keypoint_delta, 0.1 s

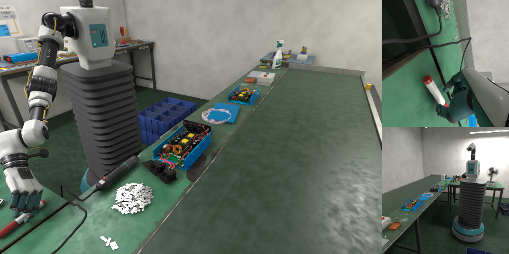R -492 536 441, -21 82 -53, 92 -1 -38, 17, tips 15 24 124, 15 69 125, 6 44 74, -10 40 66, -22 39 60. Base. Camera 556, 0 48 88, 100 0 0

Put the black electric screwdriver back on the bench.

R498491506496500502504500499t500500500i500500500m500500500r500500500l500500500 B500500500
